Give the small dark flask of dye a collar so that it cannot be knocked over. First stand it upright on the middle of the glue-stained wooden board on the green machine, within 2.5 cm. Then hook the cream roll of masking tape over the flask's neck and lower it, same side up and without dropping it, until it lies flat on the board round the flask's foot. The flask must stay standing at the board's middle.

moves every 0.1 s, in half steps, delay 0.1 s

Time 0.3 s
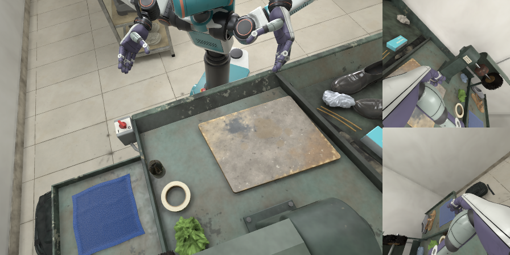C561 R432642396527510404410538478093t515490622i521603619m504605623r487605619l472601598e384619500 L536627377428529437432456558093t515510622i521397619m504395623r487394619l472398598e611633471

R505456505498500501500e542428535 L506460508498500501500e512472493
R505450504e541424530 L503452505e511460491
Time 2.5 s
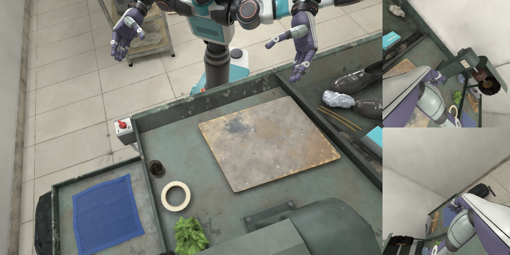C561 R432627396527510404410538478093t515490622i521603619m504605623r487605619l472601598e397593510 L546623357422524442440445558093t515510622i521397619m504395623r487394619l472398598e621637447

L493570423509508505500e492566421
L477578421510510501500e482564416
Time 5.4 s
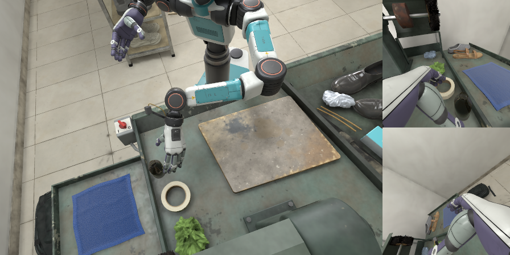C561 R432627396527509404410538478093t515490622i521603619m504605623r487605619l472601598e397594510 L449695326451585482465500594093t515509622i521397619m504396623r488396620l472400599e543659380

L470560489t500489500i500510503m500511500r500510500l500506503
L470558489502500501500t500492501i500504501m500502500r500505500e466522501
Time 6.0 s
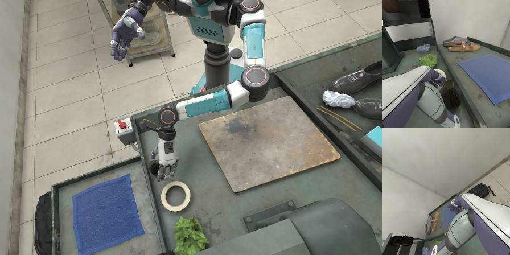C561 R432627396527510404410538478093t515490622i521603619m504605623r487605619l472601598e397593510 L441711323451585483465499594080t515499622i521403621m504405623r488404620l472402601e534666380

Lt500490500i500510502m500511500r500511500l501508503
Lt500491500i500511501m500511500r500511500l500509503
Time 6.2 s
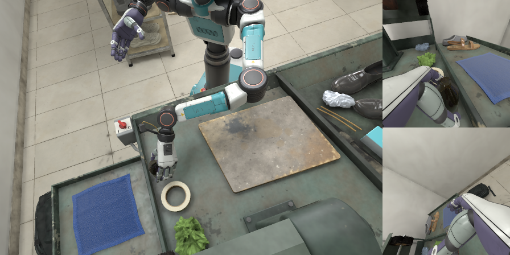C561 R432627396527510404410538478093t515490622i521603619m504605623r487605619l472601598e397594510 L440713322451585483465499594071t515495622i521406622m504410623r488409620l472405602e533667380

Lt500493500i500511501m500510500r500510500l500509503
Lt500495500i500510500m500505500r500504500l500505502
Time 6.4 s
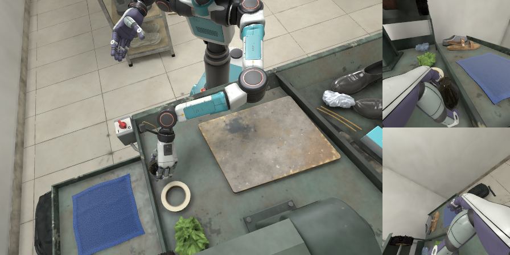C561 R432627396527510404410538478093t515490622i521603619m504605623r487605619l472601598e397593510 L440713322451585483465499594059t515489622i521413623m504417623r488416620l473411604e533667380

Lt500495500i500502500m500504500r500504500l500505502
Lt500507500m500500499l500506501
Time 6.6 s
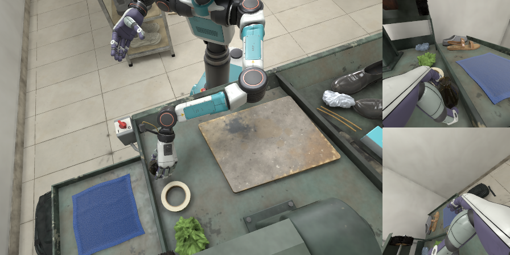C561 R432627396527510404410538478093t515490622i521603619m504605623r487605619l472601598e397594510 L440713322451585483465499594050t515487622i521421623m504421623r488421620l472415606e533667380

Lt500498499i500499500m500503499r500503500l500504501
Lt501482496i499508499m500507498l500505501
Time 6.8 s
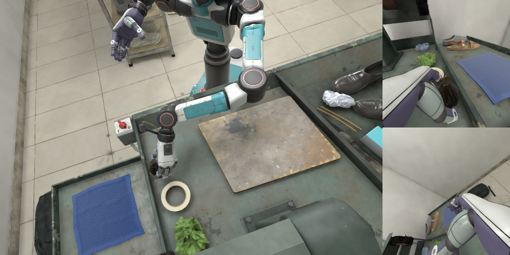C561 R432627396527510404410538478093t515490622i521603619m504605623r487605619l472601598e397594510 L440713322451585483465499594051t516487623i521420623m504421623r488423620l472418606e533667380

Lt502466491i499517498m500511498r500500499l500502500
Lt502465489i499518497m500513497r500502500l500503501
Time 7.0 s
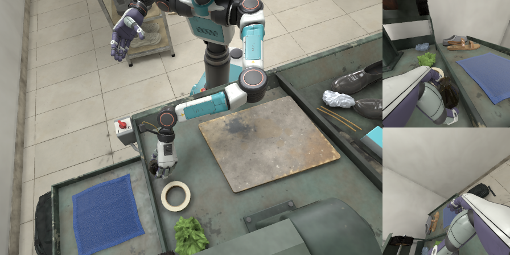C561 R432627396527510404410538478093t515490622i521603619m504605623r487605619l472601598e397594510 L440713322451585483465499594048t516485622i521422623m504422622r488424620l472421607e533667380

Lt502465488i500520497m501517496l500502500
L500496500t502465488m501518496r500505500l500505501
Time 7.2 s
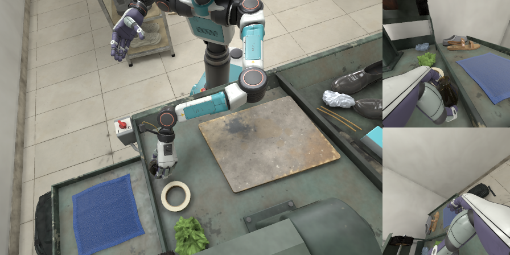C561 R432627396527510404410538478093t515490622i521603619m504605623r487605619l472601598e397594510 L440713322451585483465499594046t516483622i521423623m504422623r488424619l472422607e533667380

Lt502467489i500519497
Lt501472492i499515498m500514498
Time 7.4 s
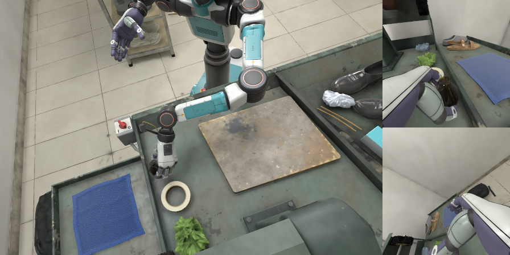C561 R432627396527510404410538478093t515490622i521603619m504605623r487605619l472601598e397594510 L440713322451585483465499594046t516484622i521423623m504422623r488427620l472425608e533667380

Lt500479495i499511499m500511498
Lt500485497i500507500m500510499
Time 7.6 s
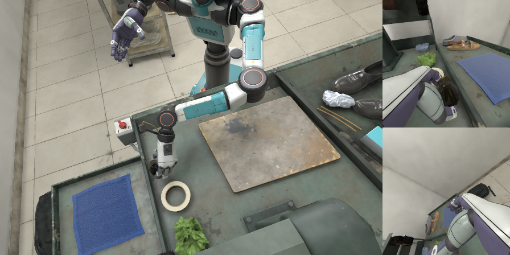C561 R432627396527510404410538478093t515490622i521603619m504605623r487605619l472601598e397594510 L440713322451585483465499594046t516484622i521423623m504422623r488428619l472427608e533667380

Lt499489498i500505500m501508499
L499488502t499494499i500502500m501507499
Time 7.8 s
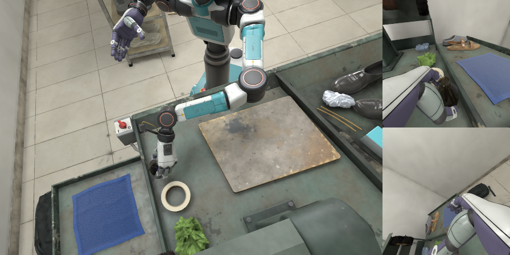C561 R432627396527509404410538478093t515490622i521603619m504605623r487605619l472601598e397594510 L440713322451585483465499594046t516484622i521423623m504422623r488428619l472427608e533667380

L501468502t499495499i500501500
L508448502t499496499i500499500m500506499
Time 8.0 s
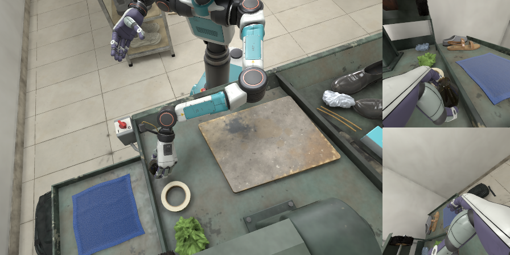C561 R432627396527510404410538478093t515490622i521603619m504605623r487605619l472601598e397594510 L440712322451585483465499594048t515486622i521423623m504423624r488429619l472427608e533666380

L521438506i500501500e523466498
L527444508t500492499i500502500m500508498
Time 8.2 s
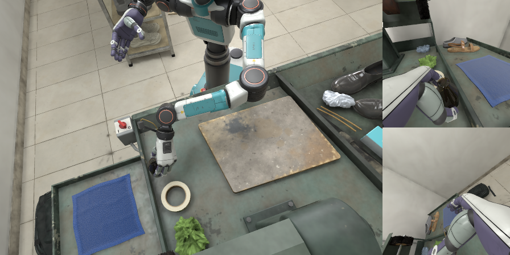C561 R432627396527509404410538478093t515490622i521603619m504605623r487605619l472601598e397594510 L440707322451585482465499594048t515486622i521422623m504423624r488429619l472427608e534664380

L527458508t500488498i500505500m500509498
L519478505t501484497i500508499m500510497
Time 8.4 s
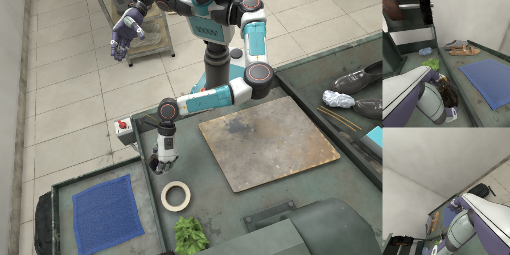C561 R432627396527509404410538478093t515490622i521603619m504605623r487605619l472601598e397593510 L443701323451585482465499594048t515486622i521422623m504423624r488429619l472427608e537661380

L508490502i500507499
Lt500488498i500504500m501508498
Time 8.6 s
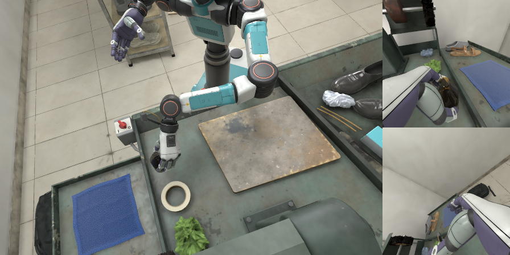C561 R432627396527510404410538478093t515490622i521603619m504605623r487605619l472601598e397593510 L446698324451585483465499594047t515486622i521424623m503423623r488429619l472427608e540660380

Li500502500m501508498
Lt500485497i500504500m501509498
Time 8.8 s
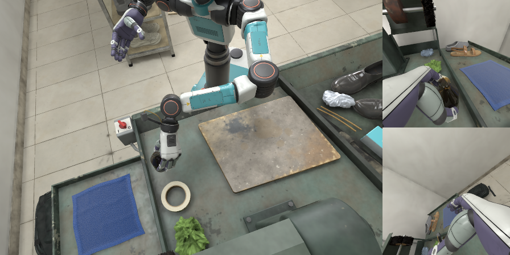C561 R432627396527510404410538478093t515490622i521603619m504605623r487605619l472601598e397593510 L446698324451585483465499594047t515486622i521424623m503423623r488429619l472427608e540660380

L511498505
L532498511t500486498
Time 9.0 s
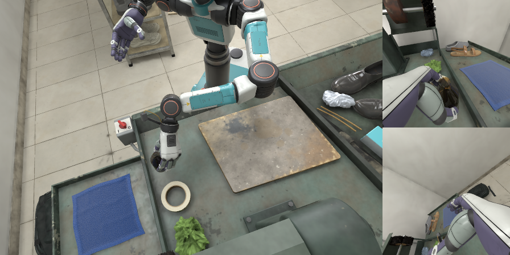C561 R432627396527510404410538478093t515490622i521603619m504605623r487605619l472601598e397593510 L446698324451585483465499594047t515486622i521423623m504423623r488429619l472427608e540660380

R502498501 L556496516t500487498
L577496520500498500500t500488498i499504500e577496507
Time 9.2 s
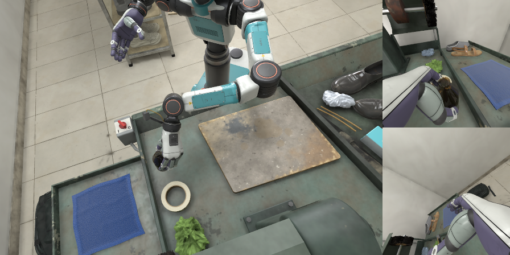C561 R432627396527510404410538478093t515490622i521603619m504605623r487605619l472601598e397593510 L449698325451585482465499594047t515486622i521423623m504423623r488429619l472427608e543660380

L588498525i499503500e590494513
L596498527500498500500t500489498m500508498e594498521
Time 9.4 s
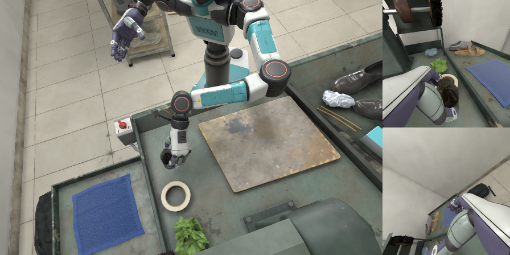C561 R432627396527510404410538478093t515490622i521603619m504605623r487605619l472601598e397593510 L457698327451585482465499593047t515486622i521423623m504423623r488429619l472427608e552659380

L600498529t500491498i500502499m500507498e596500527
L600496529t500493499i500502500e594500533
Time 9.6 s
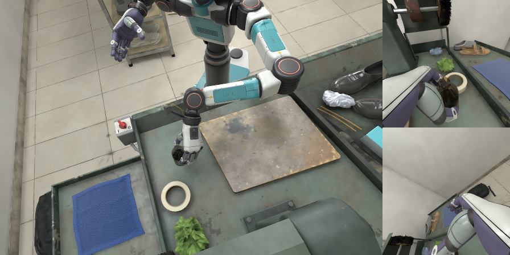C561 R432627396527510404410538478093t515490622i521603619m504605623r487605619l472601598e397593510 L468698330451585481464500593048t515486622i521423623m504423623r488429619l472427608e563659383

L600498529501498498500t500494499i500501500m501506499e592500541
L600498529t500489498i500504500m501509498e591498547
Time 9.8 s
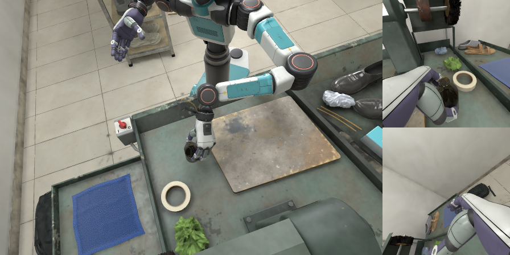C561 R432627396527510404410538478093t515490622i521603619m504605623r487605619l472601598e397594510 L479698333451585481464500593048t515486622i521423623m503423623r488429619l472427608e574659386

L599498531502498501500t501483496i500508499m501510497e590498555
L598500528502498501500t501482496m500511497
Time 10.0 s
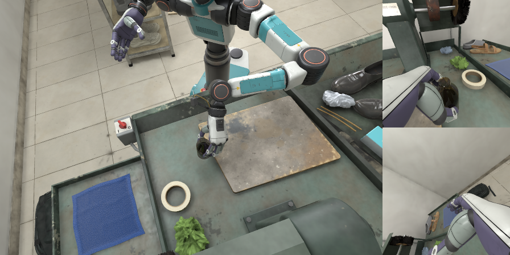C561 R432626396527509404410538478093t515490622i521603619m504605623r487605619l472601598e398593510 L490697336451585480463500593048t515486622i521422623m504423623r488429619l472427608e584659392

L598496528500498500500
L599498531t500483497i500506500
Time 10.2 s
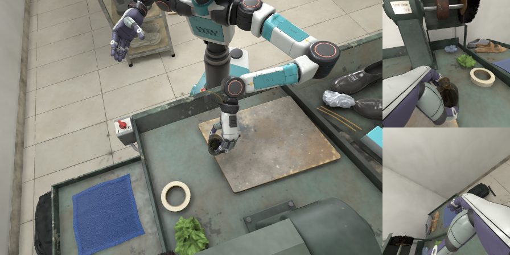C561 R432627396527509404410538478093t515490622i521603619m504605623r487605619l472601598e397593510 L504698340451585480462500592047t516485622i521424623m504423623r488429619l472427608e598660403

L598498528500498500500
L600498529t500484497m501510498
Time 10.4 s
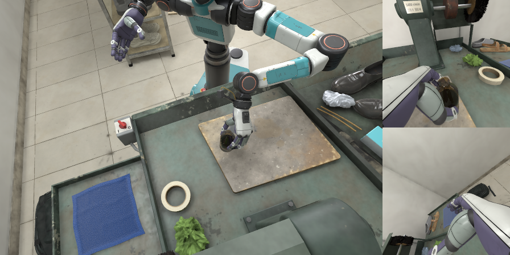C561 R432627396527510404410538478093t515490622i521603619m504605623r487605619l472601598e397593510 L512698343451585480461500592047t516485622i521424623m503423623r488429619l472427608e603660407

L600498529501498498500i500506499
L598498528t500487497i500504499m501508498
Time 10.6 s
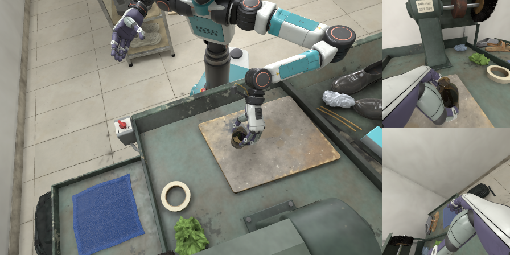C561 R432627396527510404410538478093t515490622i521603619m504605623r487605619l472601598e397593510 L527698347452585479460500592047t516485622i521423623m503423623r488429619l472427608e614660422

L594504527502498501500t500490498i499503499e548504595
L590516526502496501500t500488498m501509498e538504592
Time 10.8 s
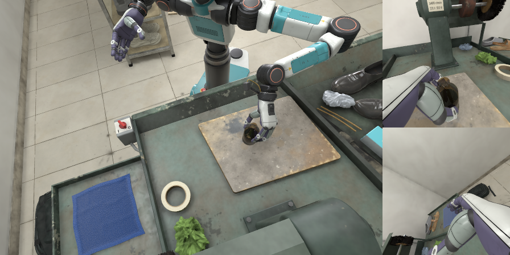C561 R432627396527510404410538478093t515490622i521603619m504605623r487605619l472601598e397593510 L537698350452585479460500591047t516485622i521423623m504423623r488429619l472427608e619660433

L567528519t500486498i499505500m501510498e526504570
L532540511t500484497i500506500m501511497
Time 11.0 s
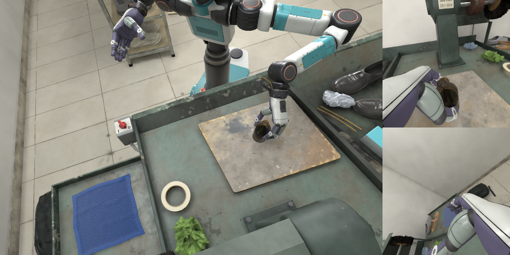C561 R432627396527510404410538478093t515490622i521603619m504605623r487605619l472601598e397593510 L547700352452585479458499591047t516485622i521423622m504423623r488429619l472427608e622660441

L508540502
L500532500
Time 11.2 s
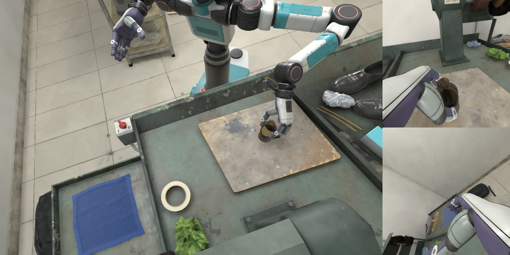C561 R432627396527509404410538478093t515490622i521603619m504605623r487605619l472601598e397593510 L549705353452585479458499591047t516485622i521423623m504423623r488429619l472427608e623660442

L500516500
hold
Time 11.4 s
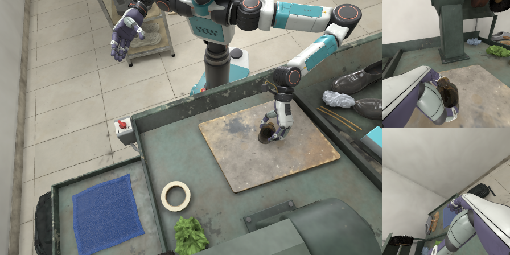C561 R432627396527510404410538478093t515490622i521603619m504605623r487605619l472601598e397593510 L549708353452585479458499591047t516485622i521423623m504423623r488429619l472427608e622660442

hold
L499500502t499488498i500504500m500508498
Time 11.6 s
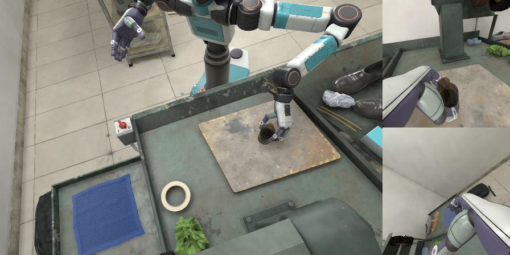C561 R432627396527509404410538478093t515490622i521603619m504605623r487605619l472601598e398593510 L549708353452585479458499591047t516485622i521423623m504423623r488429619l472427608e622660442

Lt500496500i500501500m500503500
Lt500501500i500499500m500499500
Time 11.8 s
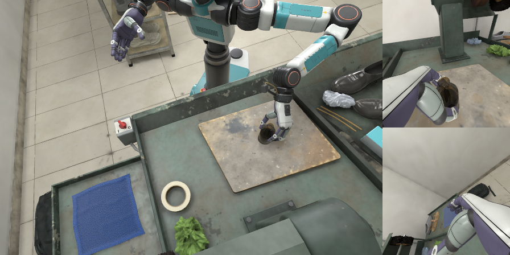C561 R432627396527510404410538478093t515490622i521603619m504605623r487605619l472601598e398593510 L549709353452585479458499591047t516486622i521423623m504423623r488429619l472427608e622660442

Lr500499500l500499500
Li500499500m500499500r500498500l500498500
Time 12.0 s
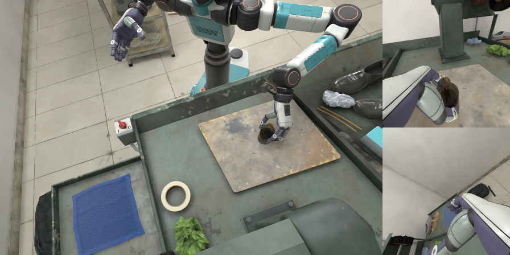C561 R432627396527510404410538478093t515490622i521603619m504605623r487605619l472601598e398593510 L549709353452585479458499591049t516487623i521423623m504423623r488429619l472427608e622660442

Lt500501500i500499500m500499500
Lt500503500i500497500m500497500r500496500l500496500
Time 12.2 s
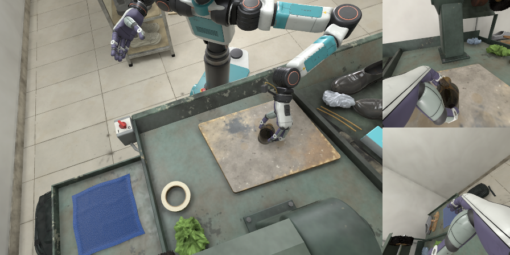C561 R432627396527510404410538478093t515490622i521603619m504605623r487605619l472601598e398593510 L549709353452585479458499591050t516487622i521422623m504421623r488427619l472426608e622660442

Lt499505500i500495500m500494500r500493500l500493499
Lt499502500m500495500r500490500l500491498
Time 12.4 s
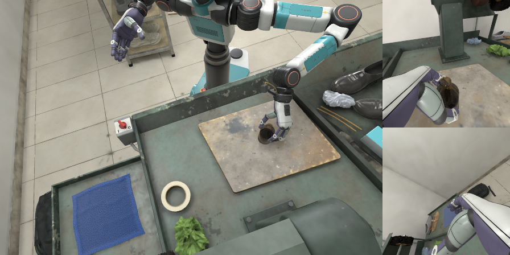C561 R432627396527510404410538478093t515490622i521603619m504605623r487605619l472601598e398593510 L549709353452585479458499591054t516489622i521420623m504420623r488425619l472424608e622660442

Lt499499500m500497500r500492500l500492498
L502496501t500499500i500498500r500494500l500494499
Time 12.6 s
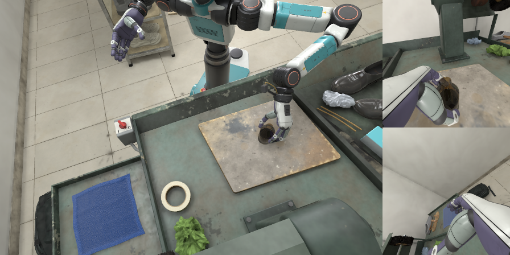C561 R432627396527510404410538478093t515490622i521603619m504605623r487605619l472601598e398593510 L549709353452585479458499591059t516491622i521418623m504417623r488421619l472420607e622660442

L509482505t500503500i500495500m500496500r500493500l500494498
L520466510t500507499i500492499m500492499r500491500l500492497
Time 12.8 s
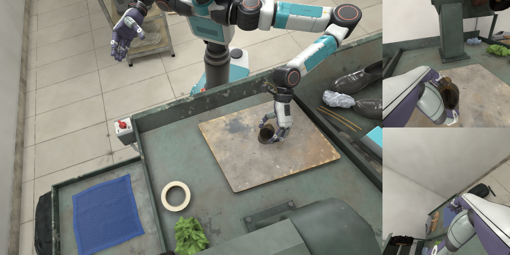C561 R432627396527510404410538478093t515490622i521603619m504605623r487605619l472601598e398593510 L549708353452585479458499591058t515490622i521417623m504416623r487417619l472416606e622660442

L530446513t500510500i500490499m500490500r500490500l500492497
L530434513m500492500l500494497
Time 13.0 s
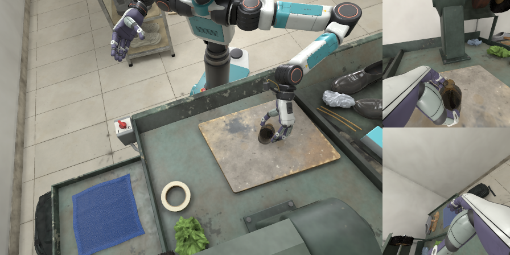C561 R432627396527509404410538478093t515490622i521603619m504605623r487605619l472601598e398593510 L551705354452585479458499591065t515493622i521412623m504413623r487412619l472412605e623660445

L494438498496504499500t500504500r500496500
L454452479494506498500
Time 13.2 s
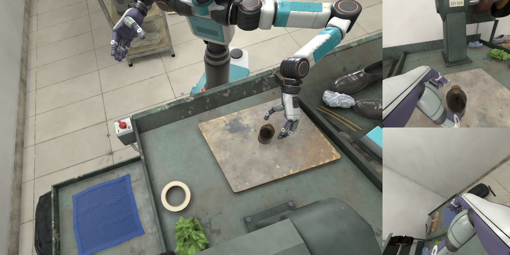C561 R432627396527509404410538478093t515490622i521603619m504605623r487605619l472601598e398593510 L555698355452585479458499591077t515499622i521406622m504406623r487406619l472407603e624659449

L435472467497508497500
L434486469497506497500
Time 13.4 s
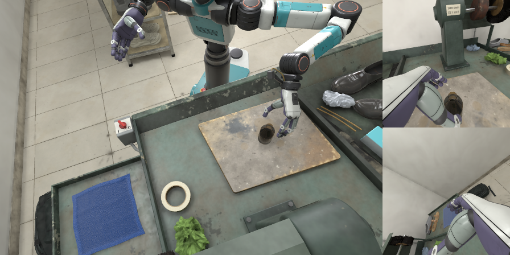C561 R432627396527510404410538478093t515490622i521603619m504605623r487605619l472601598e398593510 L548691352453585478461502592080t515500622i521405622m504405623r487405619l472406602e622659439

L448492477496504499500
L465496484496504499500
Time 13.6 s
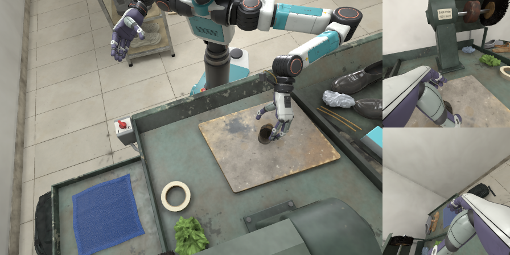C561 R432627396527510404410538478093t515490622i521603619m504605623r487605619l472601598e398593510 L543690350453586478463503593080t515500622i521405622m504405623r487405619l472406602e620659435

L484496491498502499500
L496498499
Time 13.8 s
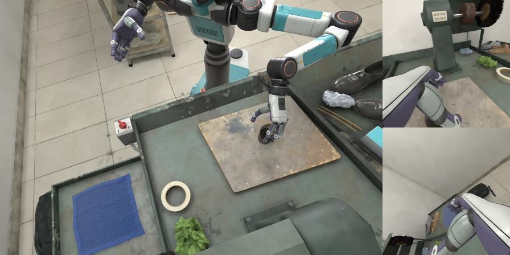C561 R432627396527510404410538478093t515490622i521603619m504605623r487605619l472601598e398593510 L538690348453586478464504593080t515500622i521405622m504405623r487405619l472406602e618659431

hold
hold
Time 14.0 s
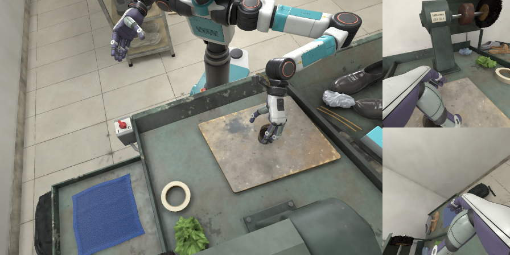C561 R432627396527510404410538478093t515490622i521603619m504605623r487605619l472601598e398593510 L538690347453585478464504593080t515500622i521405622m504405623r487405619l472406602e618659430

hold
Lt500501500i499499500m500505500r500501500
Lt500504500i497496499m500520497r500514500l500505502
Lt500507500i496493497m501541485r501542490l502527503
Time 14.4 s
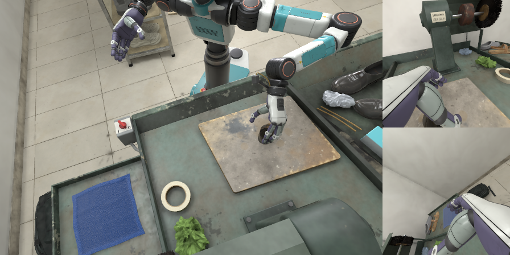C561 R432627396527510404410538478093t515490622i521603619m504605623r487605619l472601598e398593510 L538690347453585478464504593080t515500622i521405622m504405623r487405619l472406602e618659430

Lt500509500i495492497m502548473r503555472l507551491
Lm502536473r504547464l509553472
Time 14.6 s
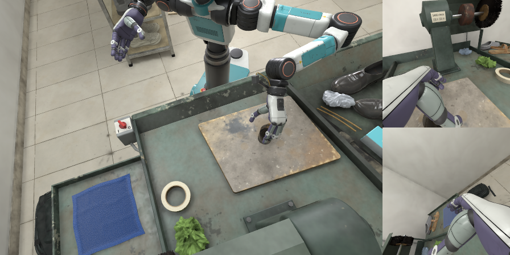C561 R432627396527510404410538478093t515490622i521603619m504605623r487605619l472601598e398593510 L538690347453585478464504593072t515505622i518400620m505434616r488431617l473421606e618659430

Ll507535469
Lm501506492l504513479
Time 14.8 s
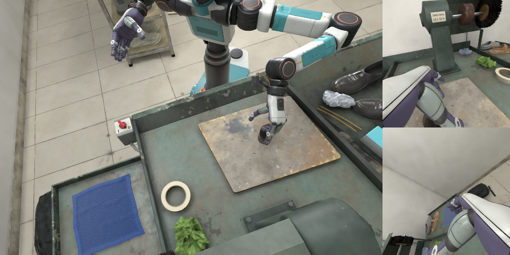C561 R432627396527510404410538478093t515490622i521603619m504605623r487605619l472601598e398593510 L538690347453585478464504593068t515509622i516397619m505455601r490459597l477453597e618659430

Lm500504492r500502496l502504488
L496500499t500498500i500502501r500502494
